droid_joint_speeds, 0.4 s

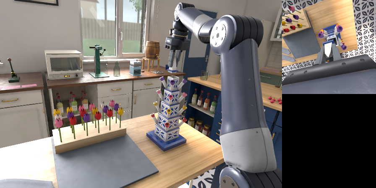R joints 25 33 37 3 103 -19, 541 -215 428, 14 -1 -99, -9 -100 -1, 22. Torso joints 584. Base. Camera -6 386 553, 75 -57 -34, -59 -80 5

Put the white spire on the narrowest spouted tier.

[0.06, 0.04, -0.03, 0.01, 0.00, -0.08, 0.91, 0.000, 0.000, 0.000, 0.000]
